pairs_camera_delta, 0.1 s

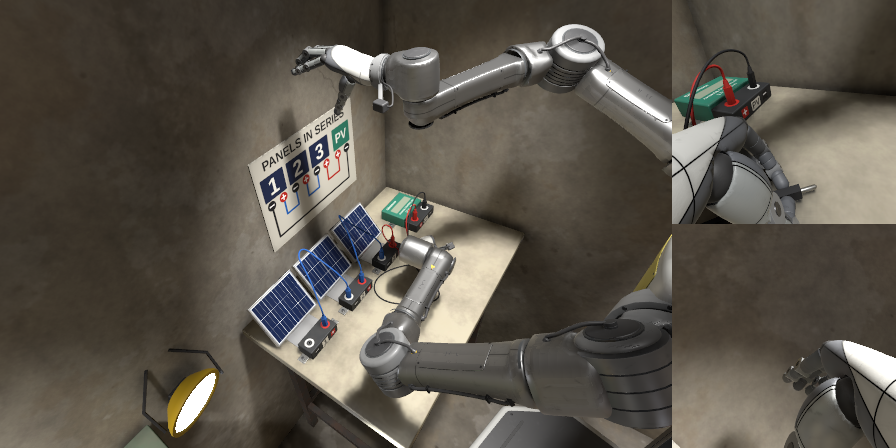R -39 -293 820, -53 24 81, -68 -69 -24, 104, tips 9 -10 133, 25 112 135, 7 113 135, -11 113 131. L 332 120 1194, 55 61 57, 5 66 -75, 0, tips 18 -38 121, 19 -62 122, 7 -47 76, -11 -44 68. Base. Camera 915, -10 -74 -66

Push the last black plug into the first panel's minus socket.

R: position x=+0 y=+0 z=+0 thumb thumb_x=+0 thumb_y=+0 thumb_z=+0 index index_x=+0 index_y=+0 index_z=+0 ring ring_x=+0 ring_y=+0 ring_z=+0 | L: position x=+4 y=-7 z=-11 rotation rx=+0.1 ry=+0.8 rz=+0.6 thumb thumb_x=+2 thumb_y=-20 thumb_z=-8 index index_x=+4 index_y=+19 index_z=-11 middle middle_x=+0 middle_y=+0 middle_z=-3 ring ring_x=+0 ring_y=+0 ring_z=-3 | base forward=+0 left=+0 turn_left=+0.0
